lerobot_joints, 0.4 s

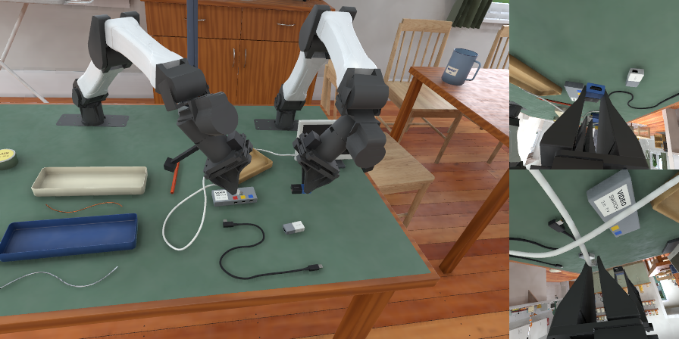R joints 39 49 52 48 64 -32, 461 98 72, 9 64 -77, -98 19 5, 10. L joints -4 31 77 77 58 -96, 450 273 69, -5 -54 -84, 100 -2 -5, 21. Camera 1010 39 558, -78 15 -61, 11 99 9
{"right_j1.pos": 39.3, "right_j2.pos": 48.7, "right_j3.pos": 51.7, "right_j4.pos": 48.0, "right_j5.pos": 63.9, "right_j6.pos": -31.5, "right_grip.pos": 13, "left_j1.pos": -3.9, "left_j2.pos": 31.1, "left_j3.pos": 77.5, "left_j4.pos": 77.3, "left_j5.pos": 57.9, "left_j6.pos": -96.2, "left_grip.pos": 28}

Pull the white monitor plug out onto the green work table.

{"right_j1.pos": 42.0, "right_j2.pos": 56.7, "right_j3.pos": 46.0, "right_j4.pos": 44.0, "right_j5.pos": 65.8, "right_j6.pos": -30.7, "right_grip.pos": 0, "left_j1.pos": -3.9, "left_j2.pos": 31.1, "left_j3.pos": 77.5, "left_j4.pos": 77.3, "left_j5.pos": 57.9, "left_j6.pos": -96.2, "left_grip.pos": 14}
